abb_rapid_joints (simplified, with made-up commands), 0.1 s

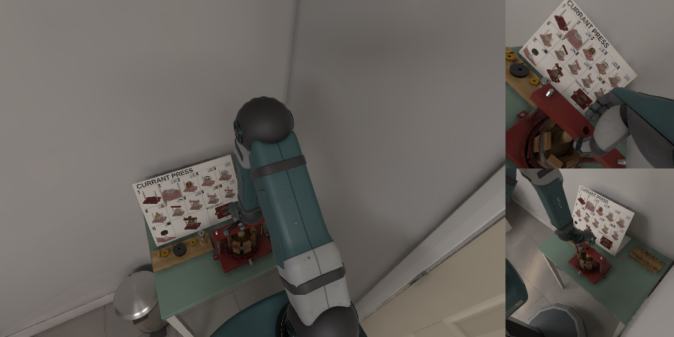R joints 1 44 131 -29 -5, 490 5 197, -6 -5 -100, 100 5 -6, 45, tips 15 17 124, 21 76 125, 4 76 125. Torso joints 842. Base. Camera 15 142 1014, 64 -26 -72, -38 -93 0
MoveAbsJ [1.0,44.3,131.3,-29.3,-4.8], v10, fine, tool0;
g_MoveTo 44.6;
Set_thumb [15.0,16.8,124.2];
Set_index [21.0,76.4,125.5];
Set_middle [4.1,76.3,125.3];
Set_torso [841.8];
Set_base [0.0,0.0,0.0];

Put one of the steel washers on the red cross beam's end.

MoveAbsJ [-2.5,42.6,132.7,-30.7,-2.3], v150, fine, tool0;
g_MoveTo 44.4;
Set_thumb [14.9,17.2,124.2];
Set_index [20.3,75.9,125.5];
Set_middle [4.1,76.9,125.3];
